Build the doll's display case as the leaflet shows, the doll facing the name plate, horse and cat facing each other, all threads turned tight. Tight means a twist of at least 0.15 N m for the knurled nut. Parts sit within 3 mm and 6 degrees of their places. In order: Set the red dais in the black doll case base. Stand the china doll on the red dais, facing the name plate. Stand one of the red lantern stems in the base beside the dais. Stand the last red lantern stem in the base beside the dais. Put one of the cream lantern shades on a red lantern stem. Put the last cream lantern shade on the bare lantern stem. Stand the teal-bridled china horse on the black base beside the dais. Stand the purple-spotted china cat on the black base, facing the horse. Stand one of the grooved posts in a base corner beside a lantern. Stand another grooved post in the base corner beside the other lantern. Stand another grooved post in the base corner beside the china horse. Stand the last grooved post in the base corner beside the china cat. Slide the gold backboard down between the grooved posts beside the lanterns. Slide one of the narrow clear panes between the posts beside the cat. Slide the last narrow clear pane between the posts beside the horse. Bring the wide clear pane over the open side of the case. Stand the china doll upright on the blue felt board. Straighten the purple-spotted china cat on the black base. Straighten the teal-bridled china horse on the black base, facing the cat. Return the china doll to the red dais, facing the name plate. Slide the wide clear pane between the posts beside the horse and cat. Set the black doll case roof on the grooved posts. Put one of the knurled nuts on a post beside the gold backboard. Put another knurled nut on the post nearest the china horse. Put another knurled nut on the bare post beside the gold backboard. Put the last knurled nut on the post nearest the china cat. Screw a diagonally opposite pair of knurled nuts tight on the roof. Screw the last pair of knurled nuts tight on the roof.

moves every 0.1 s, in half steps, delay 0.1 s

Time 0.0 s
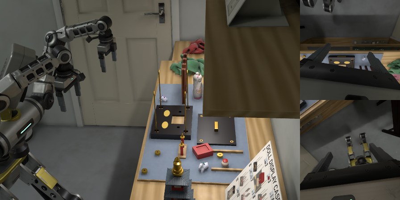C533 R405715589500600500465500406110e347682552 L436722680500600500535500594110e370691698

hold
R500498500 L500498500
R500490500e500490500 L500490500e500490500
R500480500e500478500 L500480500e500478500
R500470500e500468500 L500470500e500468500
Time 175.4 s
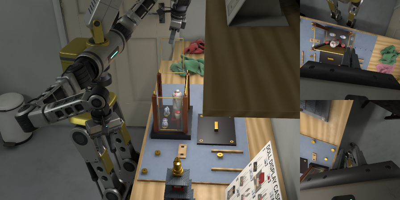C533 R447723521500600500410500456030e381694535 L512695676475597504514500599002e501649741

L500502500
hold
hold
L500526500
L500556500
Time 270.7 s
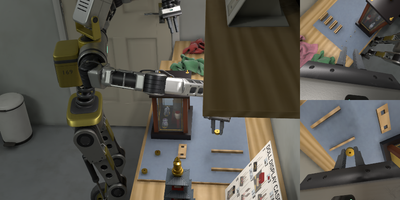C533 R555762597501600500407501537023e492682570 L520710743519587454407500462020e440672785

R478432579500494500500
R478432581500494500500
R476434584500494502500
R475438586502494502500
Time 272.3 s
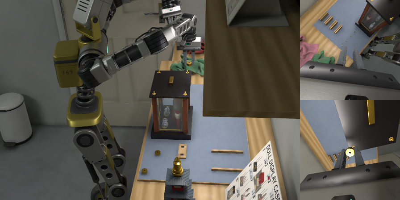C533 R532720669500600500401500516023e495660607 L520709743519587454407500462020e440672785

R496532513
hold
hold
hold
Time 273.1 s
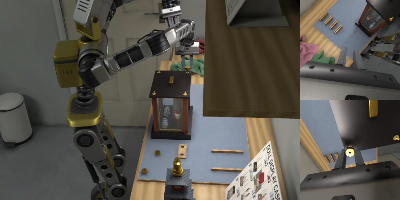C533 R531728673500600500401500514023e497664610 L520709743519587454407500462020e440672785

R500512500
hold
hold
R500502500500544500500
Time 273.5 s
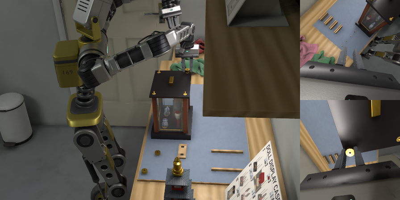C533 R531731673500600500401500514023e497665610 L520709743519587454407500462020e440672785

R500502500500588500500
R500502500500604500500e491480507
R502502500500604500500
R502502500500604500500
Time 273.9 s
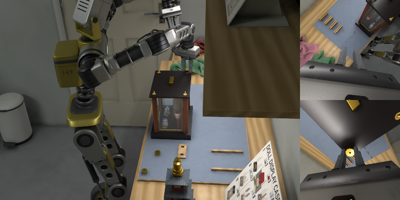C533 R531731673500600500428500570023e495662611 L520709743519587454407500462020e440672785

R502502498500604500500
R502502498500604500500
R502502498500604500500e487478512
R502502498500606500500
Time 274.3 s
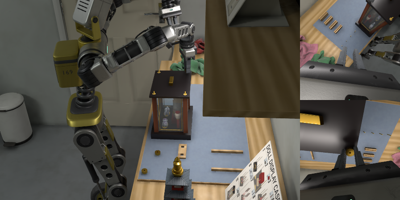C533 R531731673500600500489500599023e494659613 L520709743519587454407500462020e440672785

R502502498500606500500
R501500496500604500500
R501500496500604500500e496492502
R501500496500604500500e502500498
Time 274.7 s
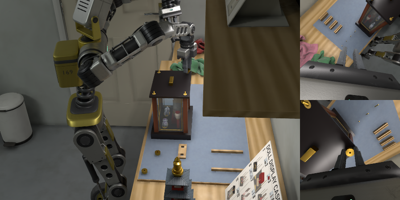C533 R531731673500600500564500577023e491655616 L520710743519587454407500462020e440672785

R501500496500598500500
R501500496500560500500e498498500
R501500494500520500500
hold
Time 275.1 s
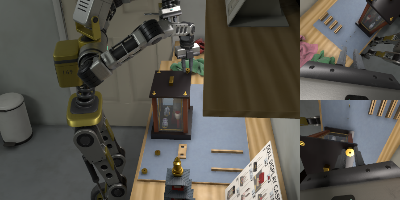C533 R531731673500600500597500522023e491654616 L520710743519587454407500462020e440672785

hold
R501500494498500500513
hold
R500500498
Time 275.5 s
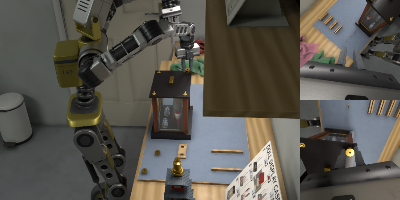C533 R531731673500600500598500520036e491655616 L520709743519587454407500462020e440672785

hold
hold
hold
hold
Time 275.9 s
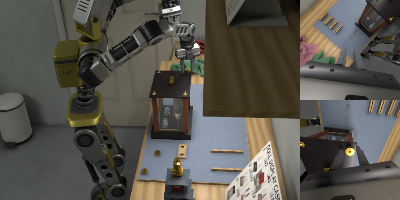C533 R531731672500600500598500521036e491655616 L520709743519587454407500462020e440672785

R500468500500498500500
R497440494500496500500
R495434472502488500500
R490444449502480500503
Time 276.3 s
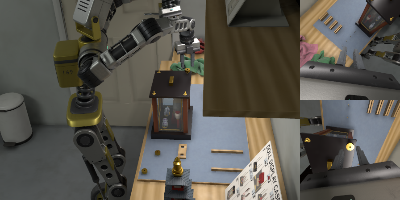C533 R530723671500600500597500523036e490652615 L520709743519587454407500462020e440672785

R490458421500474500500
R494472402500474500500
R497486394500476500500
R498496391498478502503
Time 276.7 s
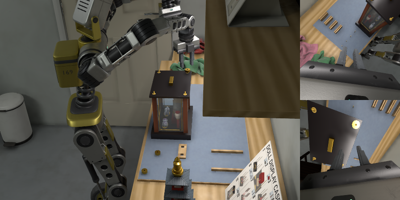C533 R529714650501600501590499543039e485646593 L520709743519587454407500462020e440672785

R496506392498478502500e482516406
R494518392500478500500e482530402
R487530395500476500500e478536404
R480538402498474500500e476546408
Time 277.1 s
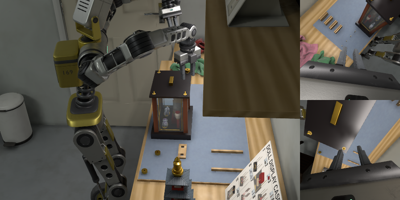C533 R528717629500600501583499556042e482649577 L520710743519587454407500462020e440672785

R473548411498472500500e471550415
R463560418500468500503e466554422
R453570429500466500500e464564426
R446574442498466500500e463568432
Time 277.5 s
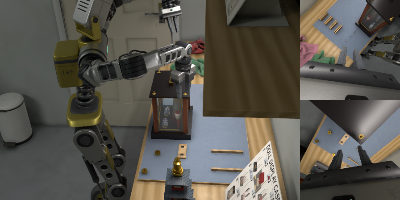C533 R520729609500600501567499574045e475660557 L520710743519587454407500462020e440672785

R444578453498466500500e463560446
R441582461500466500500e460562453
R440584469500466500500e461562459
R440586473500466500500e464560468
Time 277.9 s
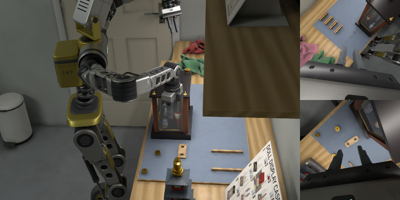C533 R506749599500600500542500591045e464678542 L520709743519587454407500462020e440672785

R443590477500468500500e467554476
R445594483500472500500e474552483
R452596488500476500500e485548490
R461596491500480500500e493540495 Le500498500
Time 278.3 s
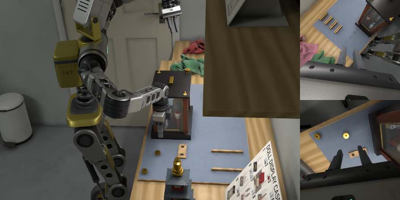C533 R495767595500600500523500597045e458687538 L520709743519587454407500462020e440672785

R473584493500486500500
R485566496500492500500
R494538499
R498512500
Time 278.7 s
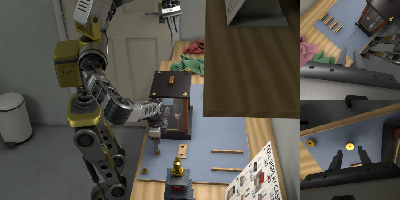C533 R490784594500600500514500599045e459694538 L520709743519587454407500462020e440672785

hold
hold
hold
R502514500
R502530500
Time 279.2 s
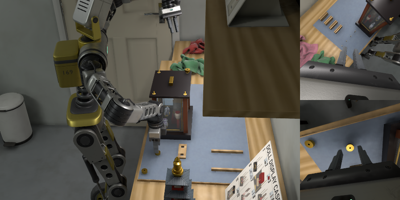C533 R490784594500600500514500599045e459694538 L520709743519587454407500462020e440672785

R502534500
R502530500
R498518500
hold
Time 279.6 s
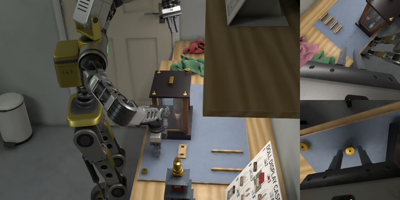C533 R490791594500600500514500599045e462697540 L520709743519587454407500462020e440672785

R500500500
R500500500500500500460
R500500500500500500460
R500500500500500500472
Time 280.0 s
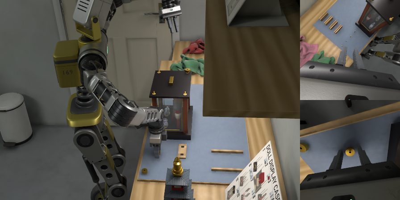C533 R490792594500600500514500599028e463697540 L520709743519587454407500462020e440672785

hold
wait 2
R500472500500494500500
R502444502500486500500
R504428503500476500500
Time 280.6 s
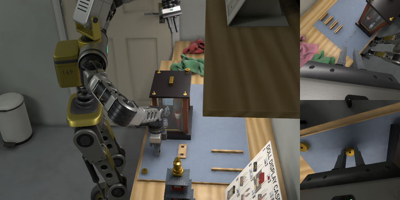C533 R490788594500600500511500599023e460695539 L520709743519587454407500462020e440672785

R506424503498468500500
R513422506498464500500
R518420512500464502500
R522418515500464502500
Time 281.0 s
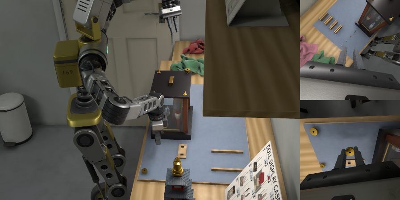C533 R492773595500600500490500599023e457692537 L520709743519587454407500462020e440672785

R526418517500462502500
R531416522500462502500e526464515
R534414530498464502500e537464520
R539414535498464500500e544464529
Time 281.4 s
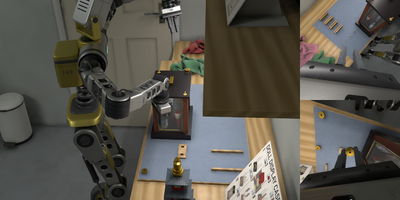C533 R497754599499600500462500592023e460686539 L520709743519587454407500462020e440672785

R541416541500464502500e547458534
R540418547498464502500
R539420556498464500500
R536426562498464500500
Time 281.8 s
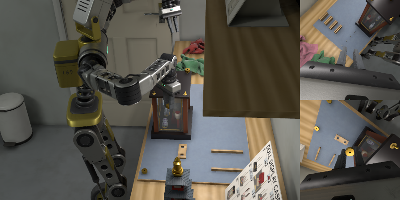C533 R506735608498600498438500578023e471677547 L520709743519587454407500462020e440672785

R529432569500464502500
R520440578500464502500
R509448586500462500500
R497458591500462498500e538464574
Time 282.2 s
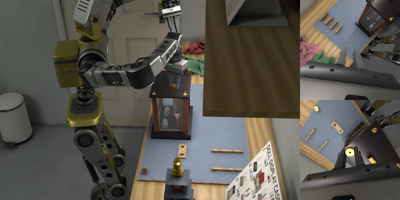C533 R513720623497600497418499558023e482669560 L520709743519587454407500462020e440672785

R488466596500464498500e532464579
R478476599500464500500
R472486600502464500500
R468498599502464500500
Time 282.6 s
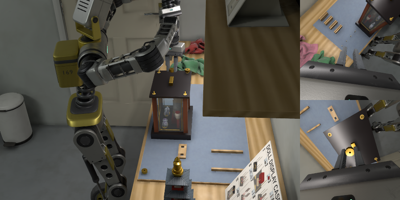C533 R510712644499600495405500532023e490662578 L520710743519587454407500462020e440672785

R464506595502464500500
R461516590502464500500
R464526579504464499500
R470534562504464501500
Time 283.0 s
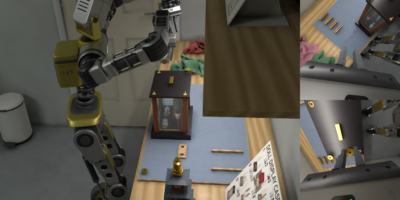C533 R501714668500600496400500500023e496662599 L520709743519587454407500462020e440672785

R478540547504464501500
R486540530504466499500
R490536517502466500500
R495530507502472502500
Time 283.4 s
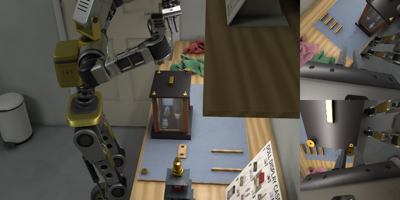C533 R497721677500600499403500477023e497666605 L520709743519587454407500462020e440672785

R498524502502482502500
R500514498500492500500
hold
hold
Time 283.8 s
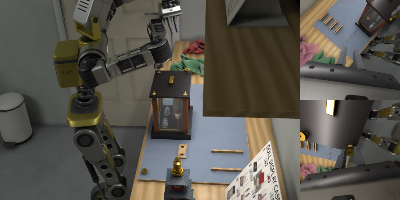C533 R496727678500600500407500462023e499669606 L520709743519587454407500462020e440672785

R500498500500500500500
R500500500
R500508500
R498518500e500502502
R498522500e500502502
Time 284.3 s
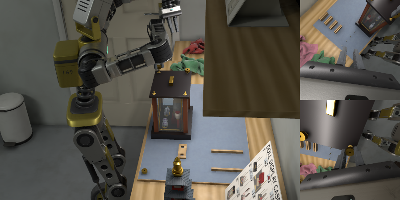C533 R496727677500600500407500462023e499670606 L520709743519587454407500462020e440672785

R500518500
R500512500
hold
hold
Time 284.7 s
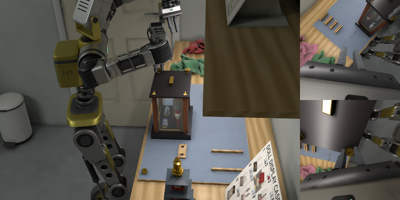C533 R496731678500600500407500462023e499670606 L520709743519587454407500462020e440672785

R500502500500544500500
R500502500500588500500
R500502500500604500500
R500502500500604500500
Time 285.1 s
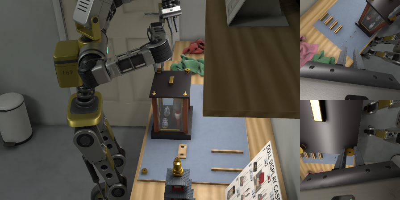C533 R496731678500600500400500494023e498669606 L520709743519587454407500462020e440672785

R500502500500604500500
R500502500500604500500e491474505
R500502500500604500500
R500502500500604500500
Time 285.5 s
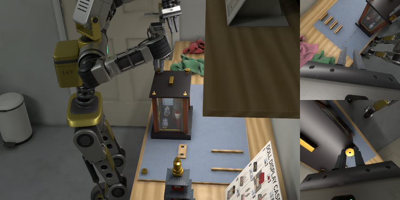C533 R496731678500600500426500567023e497665606 L520709743519587454407500462020e440672785

R500502500500604500500
R500502500500606500500
R500502500498606500500
R500500500498604500500
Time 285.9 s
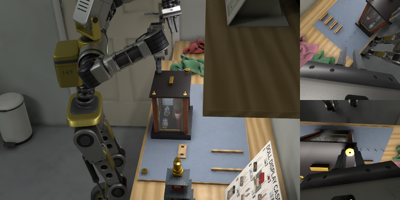C533 R496731678500600500497500600023e495660607 L520709743519587454407500462020e440672785

R500500500500604500500
R500500500500596500500
R500500500498560500500
hold
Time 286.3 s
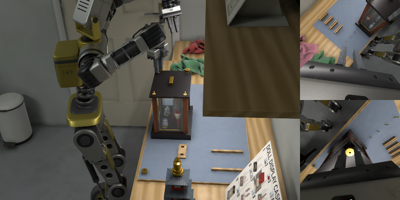C533 R496731678500600500567500574023e492654609 L520709743519587454407500462020e440672785

hold
R500500500500500500500
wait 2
R500500500500500500513
hold
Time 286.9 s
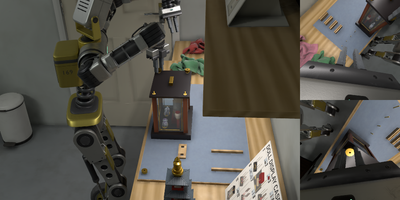C533 R496731678500600500574500567034e492654609 L520709743519587454407500462020e440672785

hold
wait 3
R500472498
R501444494500498500500
R501440476e482470470
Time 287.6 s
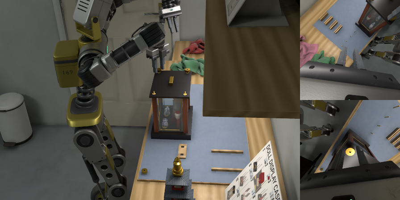C533 R496729677500600500574500567036e491653609 L520709743519587454407500462020e440672785

R504450453500496500503
R507464429
R507476410500496500504
R508490400500496500500
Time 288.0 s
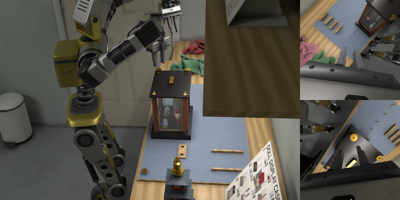C533 R497718668500600500572500569039e487648597 L520709743519587454407500462020e440672785

R507504398500496500500
R507514398498496500500
R507518398
R508524400498498500503
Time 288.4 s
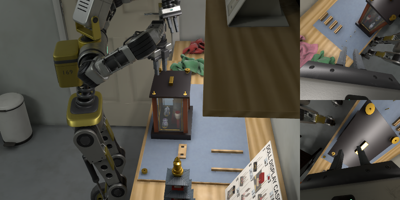C533 R499718642500600500570500571040e481653570 L520709743519587454407500462020e440672785

R510528400500496500500
R510532402e456540423
R510536404498498500500e453540431
R513540408498496500500
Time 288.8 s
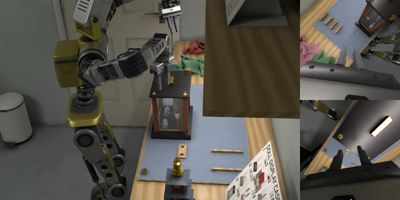C533 R500724623500600501569499573043e473660556 L520709743519587454407500462020e440672785

R515544409
R515548409498498500500
R515552411498498500503
R516556415500496500500
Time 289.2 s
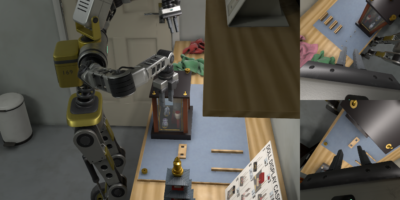C533 R503733602500600500567500574043e463671543 L520709743519587454407500462020e440672785

R516558419e458556469
R518562421498498498500
R519566423498498498500
R519568425500496500500
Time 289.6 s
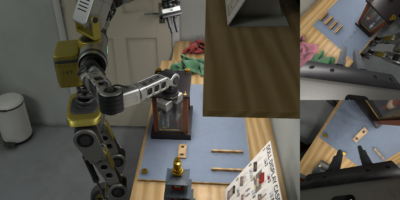C533 R507747584500600500565500576046e454683536 L520709743519587454407500462020e440672785

R521570427
R522574431500498498500
R520576435500498498500e502522498
R519578439498496500500e512522500
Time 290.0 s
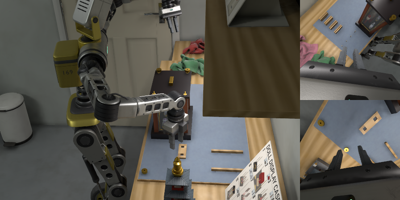C533 R512765566500600501563500577046e450689535 L520709743519587454407500462020e440672785

R518578447e519514506
R513572462500498498500
R509560475
R505534489
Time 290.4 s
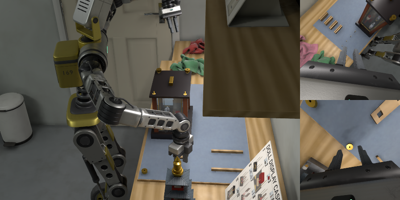C533 R515780556500600500562500579046e454692536 L520709743519587454407500462020e440672785

R502510498
hold
hold
R500514502
